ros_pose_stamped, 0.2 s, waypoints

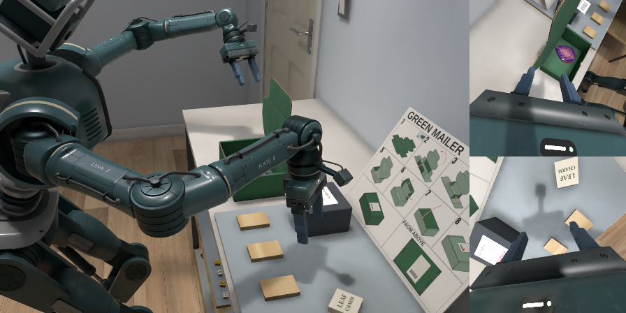R 571 -361 912, 13 -11 -99, -65 -76 0, 84. L 582 227 1028, 21 -61 -76, -93 -36 3, 50. Base. Camera 267 -1030 1479, 18 85 -49, 98 -21 0
right_pose: {position: {x: 0.5707, y: -0.3607, z: 0.9116}, orientation: {x: 0.935, y: -0.345, z: 0.080, w: 0.030}}
right_gripper: {position: 0.0837}
left_pose: {position: {x: 0.5817, y: 0.2274, z: 1.0282}, orientation: {x: 0.776, y: -0.529, z: 0.275, w: 0.205}}
left_gripper: {position: 0.0500}
base: {forward: 0.0000, left: 0.0000, turn_left: 0.000}

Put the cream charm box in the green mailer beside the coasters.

right_pose: {position: {x: 0.5846, y: -0.4125, z: 0.9096}, orientation: {x: 0.935, y: -0.345, z: 0.082, w: 0.031}}
left_pose: {position: {x: 0.5974, y: 0.2196, z: 1.0311}, orientation: {x: 0.730, y: -0.590, z: 0.266, w: 0.223}}
base: {forward: -0.0001, left: 0.0002, turn_left: 0.000}
